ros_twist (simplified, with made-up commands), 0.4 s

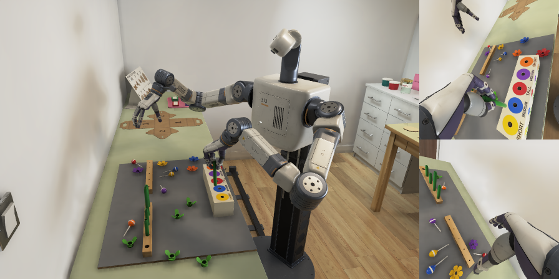R 470 -450 280, 0 0 -100, 100 0 0, 96, tips 15 -12 123, 21 106 124, 4 106 125, -13 107 122, -28 104 102. L 396 -47 200, 0 0 -100, -33 94 0, 4, tips 15 -37 125, 23 -54 125, 6 -59 126, -10 -43 57, -22 -41 52. Base. Camera 1101 789 806, -57 -71 -41, -78 62 1

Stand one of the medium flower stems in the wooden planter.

right_twist: {linear: {x: 0.000, y: 0.000, z: 0.000}, angular: {x: 0.00, y: 0.00, z: 0.00}}
right_gripper: {position: 0.096}
right_thumb: {thumb_x: 0.000, thumb_y: 0.000, thumb_z: 0.000}
right_index: {index_x: 0.000, index_y: 0.000, index_z: 0.000}
right_middle: {middle_x: 0.000, middle_y: 0.000, middle_z: 0.000}
right_ring: {ring_x: 0.000, ring_y: 0.000, ring_z: 0.000}
right_little: {little_x: 0.000, little_y: 0.000, little_z: 0.000}
left_twist: {linear: {x: -0.050, y: -0.010, z: -0.029}, angular: {x: 0.00, y: 0.00, z: -0.12}}
left_gripper: {position: 0.000}
left_thumb: {thumb_x: -0.003, thumb_y: 0.006, thumb_z: 0.001}
left_index: {index_x: 0.000, index_y: 0.000, index_z: 0.000}
left_middle: {middle_x: 0.000, middle_y: -0.002, middle_z: 0.002}
left_ring: {ring_x: 0.000, ring_y: 0.002, ring_z: 0.002}
left_little: {little_x: 0.000, little_y: 0.000, little_z: 0.000}
cmd_vel: {linear: {x: 0.000, y: 0.000}, angular: {z: 0.000}}
